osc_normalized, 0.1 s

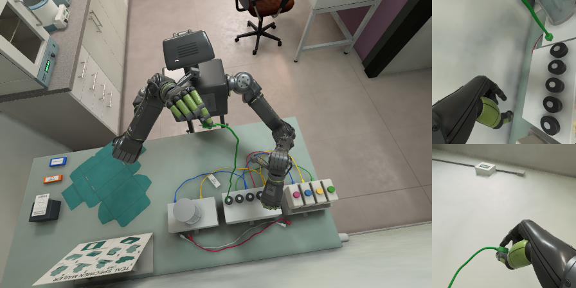R 438 45 760, 84 48 -26, 22 13 97, 2, tips 16 35 124, 16 57 125, 7 45 63, -10 43 56, -22 42 51. L 582 247 285, 22 28 -93, -77 64 1, 13, tips 15 -27 124, 15 -67 125, 6 -43 74, -10 -40 66, -22 -39 60. Base. Camera 692 59 1175, -42 -1 -91, 14 99 -7

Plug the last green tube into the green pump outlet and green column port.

[0.000, 0.000, 0.000, 0.000, 0.000, 0.000, 0.99, 0.000, 0.000, 0.000, 0.000, 0.000, 0.000, 0.000, 0.000, 0.000, 0.000, 0.000, 0.000, 0.000, 0.000, 0.000, 0.000, 0.000, 0.000, 0.000, 0.000, 0.000, 0.72, 0.000, 0.000, 0.000, 0.000, 0.000, 0.000, 0.000, 0.000, 0.000, 0.000, 0.000, 0.000, 0.000, 0.000, 0.000, -0.180, 0.000, 0.000]
